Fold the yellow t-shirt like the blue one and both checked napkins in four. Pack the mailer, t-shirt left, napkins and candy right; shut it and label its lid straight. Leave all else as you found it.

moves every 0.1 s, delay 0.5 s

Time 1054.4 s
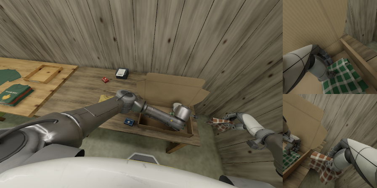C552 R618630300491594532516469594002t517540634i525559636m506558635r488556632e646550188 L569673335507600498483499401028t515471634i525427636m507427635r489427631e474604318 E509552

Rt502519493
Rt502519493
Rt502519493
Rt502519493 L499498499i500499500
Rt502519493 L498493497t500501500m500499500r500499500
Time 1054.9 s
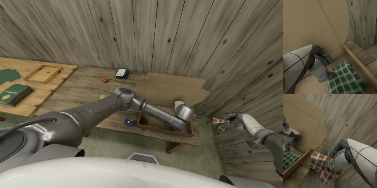C552 R618630300491594532516469594002t517540634i525559636m506558635r488556632e646550188 L569663334508600503483504401035t514475634i525424636m507423635r489423631e473601321 E509552

R498499499t502519493 L496486495501500500500
R497500500t502519493 L495482494t500502500i500498500m500498500r500498500
R497500500t502519493 L494480494501500500500t500501500i500499500m500499500r500499500
R496500500t502519493 L491479494501500500500t500502500i500498500m500498500r500498500e496492507
R494499501t502519493 L489477494501500500500t500501500i500499500m500499500r500499500
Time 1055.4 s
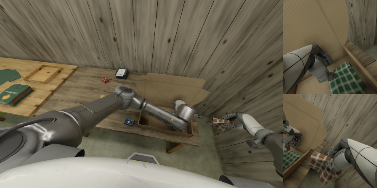C552 R618630300491594532516469594002t517540634i525559636m506558635r488556632e646550188 L569661333508600503483505402036t514475634i525423636m507423635r489423631e473600321 E509552

R492499502t502519493 L487477493501501500500t500502500i500498500m500498500r500498500
R491500502t502519493 L485480494501501500500t500501500i500499500m500500499r500499500
R490500502t502519493 L484484494501500500500t500502500i500498500m500499500r500498500
R488501503t502519493 L482488495501500500500t500501500i500499500r500499500
R484502504t502519493 L479491496501501501500t500502500i500498500m500498500r500499500e485495507
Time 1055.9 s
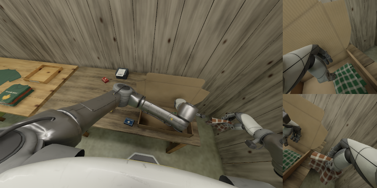C552 R617630301491594532517469594002t517540634i525559636m506558635r488556632e647550189 L566651331508600505483506402040t514477634i525421636m507421636r489420631e471598324 E509552

R477501506t502519493 L475493497501503501500t500501500i500499500m500499500
R470501508499500500500t502519493 L471494498500503501500t500502500i500499500m500498500r500499500
R464502510t502519493 L466495499500503502500t500501500m500499500
R460502511499500500500t502519493 L462495500500503502500t500502500i500499500m500498500r500498500e468495508
R458502511499499500500t502519493 L459496500500503501500t500501500m500499500r500499500e463493508
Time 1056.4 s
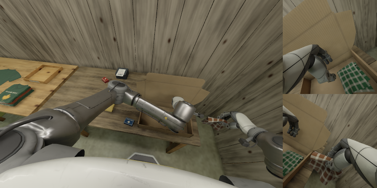C552 R612631302491594532517469594002t517540634i525559636m506558635r488556632e648552193 L558642328509599507482509402044t514479634i525419636m507419635r488418631e465596327 E509552

R458502510499499500500t502519493 L456496501500503501500t500502500i500498500m500499500r500498500e458493506
R459503509t502519493e498530540 L453496502500503502500t500501500i500499500r500499500e456492503
R466503507499499501500t502519493e507495558 L457497502t500501500i500499500m500499500r500499500e458492501
R477503505498500501500t502519493e510469564 L463498503500501501500i500499500e464492500
R485503502498500500500t502519493e506462562 L466499504500502501500e465491499
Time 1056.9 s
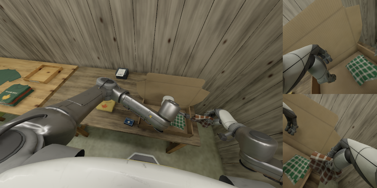C552 R594633308491595531517470594002t517540634i525559635m506558635r488556632e650565203 L540639328507599508477509403048t513481634i525417636m507417635r488417631e450594331 E509552

R486503501498500500500t502519493e501468558 L461498503500502501500t500501500i500499500m500499500r500499500e458489496
R485504501497500500500t502519493e496478551 L453498503500502501500e450486492
R484505500497500500500t502519493e494492538 L449498504500502501500t500502500i500499500m500499500r500498500e445483488
R485506499497500500500t502519493e494504524 L450499505500502501500t500501500r500499500e446481485
R487506499497500501500t502519493e495509515 L454499505500502501500t500502500i500498500m500499500r500499500e450480482
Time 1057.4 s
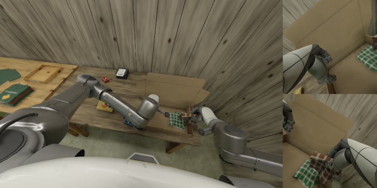C552 R577635312491595530516472595002t517540634i525559635m506558635r488556632e651573228 L519638329506600508472509404051t513483634i525416636m507416635r488415631e428590332 E509552

R490507498497500501500t502519493 L457499505500502501500t500501500i500499500e453479480
R492506498498500500500t502519493 L461499505500502501500t500501500i500499500m500498500r500498500e457479479
R492506498498500500500t502519493 L465499505500501501500t500501500i500499500r500499500e464481480
R494507495497500500500t502519493 L477499503e478487487
R496510490496500501500t502519493 L491500501
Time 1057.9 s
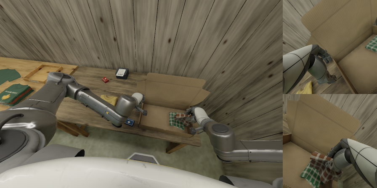C552 R570639312491596526516476596002t517540634i525559635m506558635r488556632e650565251 L494637332504600508468509406053t513484634i525415636m507414635r488414631e401582327 E509552

R498513487495500501500t502519493
R499514486493500501500t502519493
R498514487492500501500t502519493
R498514489492500501500t502519493
R498513492492500501500t502519493
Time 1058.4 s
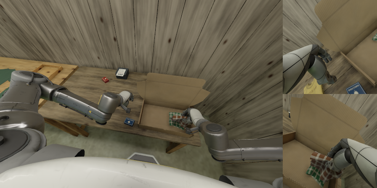C552 R566643311490597521516481597002t517540634i525559635m506558635r488556632e648570255 L477637335503600508466509406056t513485634i525413636m507413635r488412631e381573317 E509552

R499512496492500502500t502519493e499496506
R500511500494500502500t502519493e498495509
R500509503495500501500t502519493e498497509
R501508506495500500500t502519493
R502507509496500500500t502519493
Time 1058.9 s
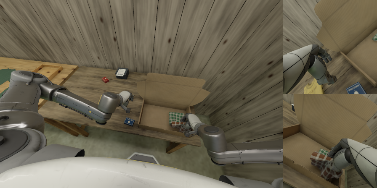C552 R565651304488599508517495598002t517540634i525559635m506558635r488556632e647573255 L477637335503600508466509406056t513485634i525413636m507413635r488412631e380572317 E509552

R502506512495500501500t502519493
R502505516495500501500t502519493
R502505518495500501500t502519493
R503506518495500501500t502519493
R503508517495500501500t502519493e494493517
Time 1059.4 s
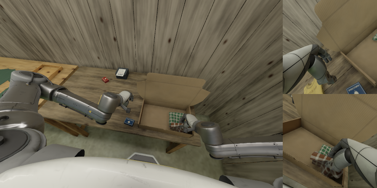C552 R565657305486599497517506598002t517540634i525559635m506558635r488556632e647572258 L477637335503600508466509406056t513485634i525413636m507413635r488412631e380572317 E509552

R503509517495500501500t502519493
R503510517495500501500t502519493
R502510516495500501500t502519493
R502510515495500500500t502519493
R502509514495500500500t502519493
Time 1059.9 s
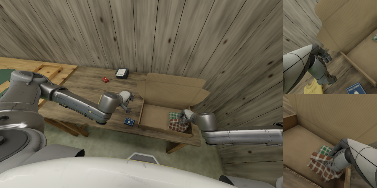C552 R567661314483598487517516597002t517540634i525559635m506558635r488556632e645569264 L477637335503600508466509406056t513485634i525413636m507413635r488412631e380572317 E509552

R502508512496500500500t502519493
R503507511497500500500t502519493
R502507509497500501500t502519493
R501506508497500501500t502519493
R501505507498500500500t502519493
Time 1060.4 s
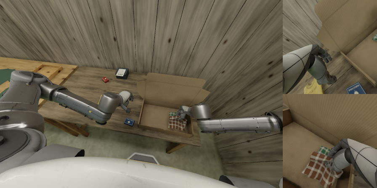C552 R568667323482596477516526595002t517540634i525559635m506558635r488556632e641567272 L477637334503600508466509406056t513485634i525413636m507413635r488412631e380572317 E509552

R501504506498500500500t502519493
R500503504t502519493
Rt502519493
Rt502519493
Rt502519493
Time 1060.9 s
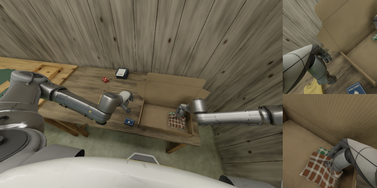C552 R569671328481594471515533593002t517540634i525559635m506558635r488556632e638567278 L477637334503600508466509406056t513485634i525413636m507413635r488412631e380572317 E509552

Rt502519493
Rt502519493
Rt502519493
Rt502519493
Rt502519493
Rt502519493
Rt502519493
Rt502519493 L500500499
Rt502519493
R501500500501500499500t502519493
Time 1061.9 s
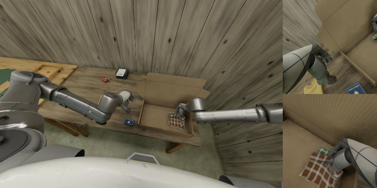C552 R569672330481593469515534593002t517540634i525559635m506558635r488556632e637567280 L477637334503600508466509406056t513485634i525413636m507413635r488412631e380572317 E509552

R501501500502500498500t502519493 L500499499
R500501500502500498500t502519493
R500500500502500499500t502518493
R500499500503500499500t501512496i498494498m500498499r500501499
R500499500504500498500t500503499i499501499m500502500r500505499
R499499499503500498500t499497500i500505500m500506500r500508499e499502501
R499500498503500499500t500498500i500503500m500503500r500505499e499501501
R499499499503500499500t499494500i500506500m500505500r500506500e500502499
R500499499503500499500t499497500i500503500m500503500r500503500
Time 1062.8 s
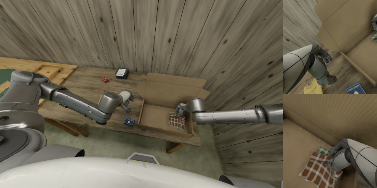C552 R570673330483594472516531594002t517540634i525559635m506558635r488556632e637568279 L477637334503600508466509406056t513485634i525413636m507413635r488412631e380573317 E509552

R499499499503500499500t499495500i500505500m500505500r500505500
R499499499503500498500t500498500i500502500m500502500r500502500
R499499499503499498500t499495500i500505500m500505500r500505500
R499500499504499499500t500498500i500502500m500502500r500502500
R500499500505500499500t499496500i500504500m500504500r500504500
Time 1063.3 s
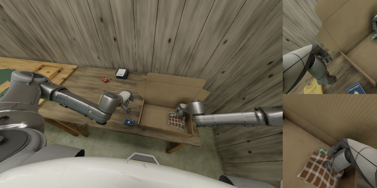C552 R570673331485596477517525595010t516537634i525564635m507564635r488564631e637570278 L477637334503600508466509406056t513485634i525413636m507413635r488412631e380573317 E509552

R500499500505500498500i500502500
R500498501506500498500t499497500i500503500m500503500r500503500
R500498502507500498500
R501497503508500498500t500498500m500502500r500502500
R500497503508500498500i500502500
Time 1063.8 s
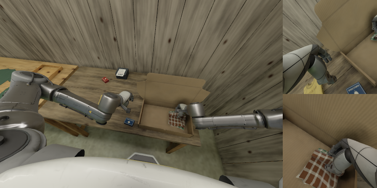C552 R570673331488598483517519597022t515531634i525570635m507570635r488571631e638572276 L477637334503600508466509406056t513485634i525413636m507413635r488412631e380573317 E509552

R500496501507500498500i500501500
R499495499506500499500t500497500i500502500m500502500r500502500
R499494498i500502500
R499492498502500499500t500497500i500503500m500503500r500503500e501495502
R499489497
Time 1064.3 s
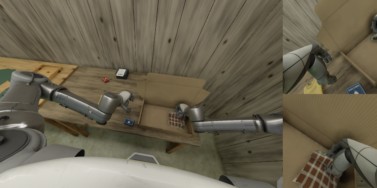C552 R570672333492600495517506598029t515528634i525573635m507574635r488574631e638576274 L477637334503600508466509406056t513485634i525413636m507413635r488412631e380573317 E509552

R499486495501500499500t500498500i500502500m500503500r500503500
R499484493501500499500t500498500i500502500
R499482492t500497500i500502500m500502500r501502500
R499481491501500499500i500502500m500502500r501502500
R498484492
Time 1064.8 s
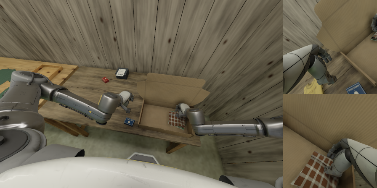C552 R570669333494600504517497598036t514525634i525577635m507577635r488577631e639578272 L477637335503600508466509406056t513485634i525413636m507413635r488412631e380573317 E509552

R499491495t500499500r500501500
R499497498
hold
hold
R499495498500499500500t500498500i500502500m500501500r500501500 L494499499500501500500r500499500
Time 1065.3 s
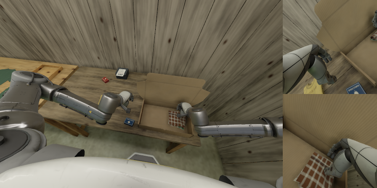C552 R570661330495600506517495598042t514522634i525580635m507580635r489581631e641574270 L477637334503600508466509406056t513485634i525413636m507413635r488412631e380573317 E509552

R497490497500497500500m500502500r500502500e501491503 L488499499500502500500
R495487497500496500500t500498500i500502500m500502500 L484499499
R494487497500496499500 L483500499500502500500t500501500i500499500m500499500
R494487497500496499500t500498500i500502500m500502500r500502500 L483500499500502500500e484486488
R492486497499496500500 L482499500500502500500t500501500i500499500r500499500e484484487
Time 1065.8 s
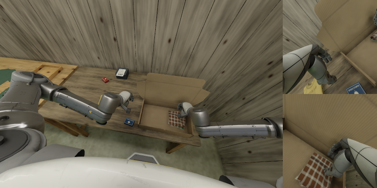C552 R570659329496600506517495598044t514521634i525581635m507581635r489582631e642573269 L477637335503600508466509406056t513485634i525413636m507413635r488412631e380573317 E509552

R491486497499496500500t500497500i500503500m500502500r500503500 L481499500500503500500i500499500e484484485
R489487496500495500500t500498500i500501500r500501500 L480499500500503500500
R488488496500494500500t500497500i500502500m500502500r500502500 L479499500500502500500
R486489496500494499500t500499500 L479500500500502500500t500501500i500499500m500499500r500499500
R485491496500494499500t500497500i500503500m500503500r500503500 L479500500500503500500
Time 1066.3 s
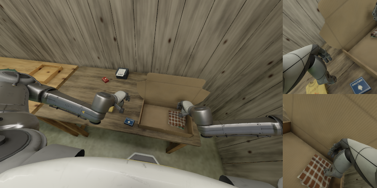C552 R567653328496600505511495599049t513518634i525583635m507584635r489584631e642568270 L470637335503600508463508407058t513486634i525412636m507412635r488412631e372568311 E509552

R483494496499493500500t500499500i500502500m500501500r500501500 L478499500501504500500t500501500
R479498495499490499500t500497500i500503500m500503500r500503500e493499514 L478499500500503500500t500501500
R475499495500486498500t500499500i500501500m500501500r500501500e490500517 L479499500500503500500
R468500495501484498500t500498500i500502500m500502500r500503500e487505520 L479499500500503500500
R463501495501483499500r500501500e482506524 L479500500500503500500t500501500i500499500m500499500r500499500
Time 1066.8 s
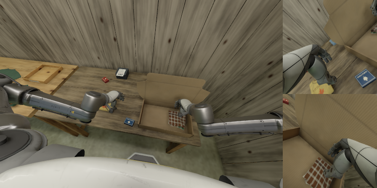C552 R561646327496600504501496600055t513515634i525586635m507586635r489587631e642565273 L459637335503600508459508409059t512487634i525411636m507411635r488411631e363560301 E509552

R457502495500483499500t500497500i500503500m500503500r500503500e477508529 L480499500500504500500
R453503495500483498500t500499500i500501500m500501500r500501500e471509533 L482499500500504500500t500501500i500499500m500498500
R450503495501482498500t500497500i500502500m500503500r500503500e466508535 L483499501500503500500i500499500
R448503495501482499500t500499500i500501500m500501500r500501500e462506535 L484499501500503499500
R447504495500483499500t500497500i500503500m500503500r500502500 L485500501500504500500
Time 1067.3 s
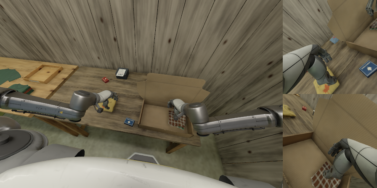C552 R549645325498600503480496598060t512513634i525589635m507589635r489590631e637566281 L447637336504600508453509412061t512488634i525411636m507411635r488410631e356551290 E509552

R448503495500483499500t500499500i500501500m499501500r500501500 L486499500500504500500t500501500i500499500r500499500
R450504496500482499500t500497500i500502500m499503500r500503500e458501528 L488499500500503500500
R453505496501482499500t500498500m500501500r500501500e457497526 L489499500500503500500
R458505497501483499500t500497500i500503500m500503500r500503500 L491499500
R464505497501484499500t500499500i500501500m500501500r500501500 L491499500500502500500t500501500m500499500r500499500
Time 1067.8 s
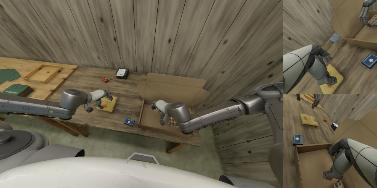C552 R523647323501600504449497586066t512510634i525592635m507592635r489593631e620570299 L437637337505600508447509416063t512489634i525409636m507409635r488409631e352544282 E509552

R470505497500484499500t500497500i500503500m500503500r500503500 L492499500
R476505497500484499500t500499500i500501500m500501500r500501500 L493499501500501500500i500499500
R481505498501489500500t500497500i500503500m500502500r500502500 L493499500500502500500
R486506499501494500500r500502500 L493499500
R488508499500496500500 L494498500500501500500
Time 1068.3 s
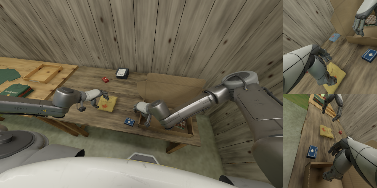C552 R496650321503600505424499564072t511507634i525595635m506595635r489596631e598571314 L431637337505600507442509419064t512489634i525409636m507409635r488409631e351540277 E509552

R489509499500496500500m500501500e487503503 L495499500500501500500t500501500m500499500r500499500
R491510499501496500500e488505502 L496499500500502500500
R492510499501496501500e490508500 L497499499i500499500
R493510498500497501500e492507500 L497499499501501500500
R494510498500498500500e492507500 L498499499501501500500
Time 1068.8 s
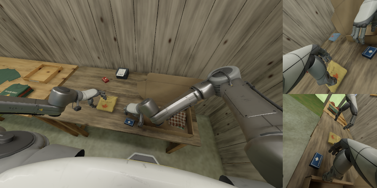C552 R483654320504600507411500545078t511504634i525599635m506598635r489599631e586570319 L426637338505600507440509421066t512490634i525408636m507408635r488408631e351538274 E509552

R496509498501498500500 L499499499500501500500
R498508500501497500500 L499499500t500501500m500499500r501499500
R499508499 L499499499500501500500
R499507499500498500500 L500499499r500499500
hold
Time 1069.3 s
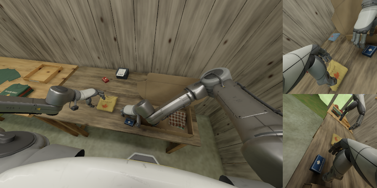C552 R478659320503600507408500538080t511503634i525599635m506599635r489600631e580573319 L424637338506600507438509422067t512491634i525407636m507407635r488407631e350537273 E509552

R500501499
hold
R501499499
hold
hold
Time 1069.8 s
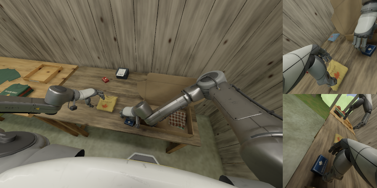C552 R476664320503600508406500534080t511503634i525599635m506599635r489600631e577576319 L423637339506600507436509423068t512491634i525407636m507407635r489406631e350536272 E509552

hold
R502499499 L501498498
hold
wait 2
R500501499t500499500i500501500m500502500r500501500
R500503499
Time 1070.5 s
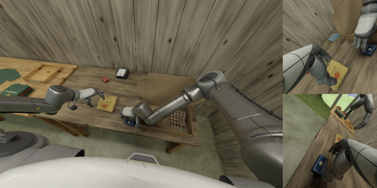C552 R476665320503600508406500534080t511503634i525599635m506599635r489600631e577576319 L423637339506600507436509423068t512491634i525407636m507406635r488406631e350536273 E509552

R500504498t500498500i500502500r500502500
R501505498m500501500
R501505499
R500505499
R500505499t500499500
R501505499
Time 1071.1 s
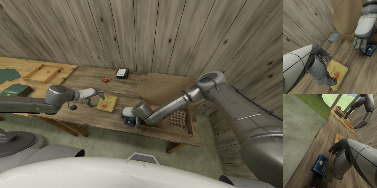C552 R476665320503600508406500534081t511502634i525600636m506600635r489600631e578577319 L423637339506600507436509423068t512491634i525407636m507406635r488406631e350536272 E509552

R501504499
R501504499
R501505499
R500505499
R500505499
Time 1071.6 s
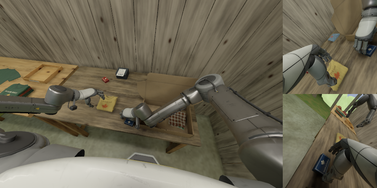C552 R476669320503600508406500534084t510501634i525601636m506601635r489602631e577580318 L423637339506600507436509423068t512491634i525407636m507406635r488406631e350536272 E509552

R501505499 L501499499
R501505498
R501505498
R501505499
R500504499e497502500
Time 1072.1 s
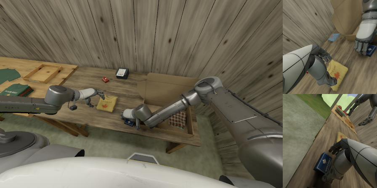C552 R476672320503600508406500534085t510500634i525601636m506601635r489602631e577582317 L423637339506600507436509423068t512491634i525407636m507406635r488406631e350536272 E509552

R500504499e497502500
R501505499e498503499
R501504499
hold
hold
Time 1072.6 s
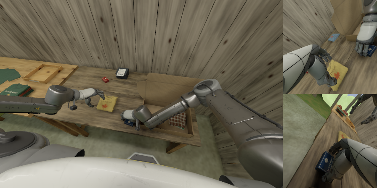C552 R476675320503600508406500534085t510500634i525601636m506601635r489602631e577585316 L423637339506600507436509423068t512491634i525407636m507406635r488406631e350536272 E509552

Rt500501500m500499500
Rt501504500i500497500m500496500r500496500
Rt500503500i500499500m500499500
Rt500508500i500496500m500498500
Rt500502500i500498500m500498500
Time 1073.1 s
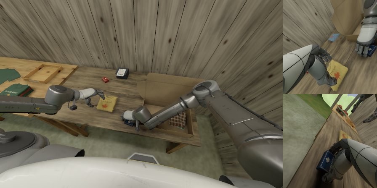C552 R476677320503600508406500534085t510500634i525601636m506601635r489602631e576586315 L423637339506600507436509423068t512491634i525407636m507406635r488406631e350536272 E509552

Rt500503500r500499500
Rt500501500m500499500
Rt500502500i500496500m500497500r500496500
Rt500503500i500498500m500499500
Rt500508500i500496500m500498500
Rt501511500i499495500m500497500r500496500
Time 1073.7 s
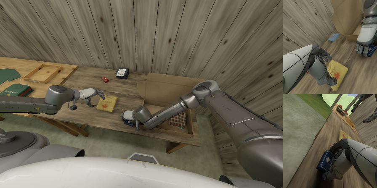C552 R476677320503600508406500534075t511506634i525597635m506597635r489598631e576586315 L423637339506600507436509423068t512491634i525407636m507406635r488406631e350536272 E509552

Rt500510500
Rt500510500i500493500m500495500r500496500
Rt500509500i500493500
Rt500509499
Rt500510499
Rt500510499
